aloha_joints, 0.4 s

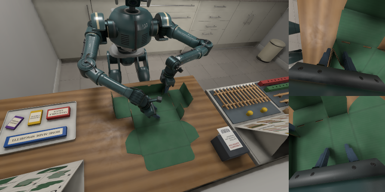R joints 80 17 -89 64 -71 57 -49, 568 37 18, 3 61 -79, 100 -4 1, 49. L joints 85 41 -87 111 86 -91 -22, 416 142 42, 0 0 -100, 100 -3 0, 39. Torso joints 243. Base. Camera 957 -220 712, -59 25 -77, 27 96 10
[1.482, 0.717, -1.525, 1.943, 1.503, -1.583, -0.377, 0.36, 1.395, 0.290, -1.552, 1.124, -1.233, 0.988, -0.860, 0.45, 0.243, 0.000, 0.000, 0.000]

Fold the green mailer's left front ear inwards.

[1.516, 0.701, -1.537, 1.893, 1.530, -1.583, -0.411, 0.50, 1.382, 0.283, -1.567, 1.125, -1.247, 0.982, -0.861, 0.46, 0.243, 0.000, 0.000, 0.000]
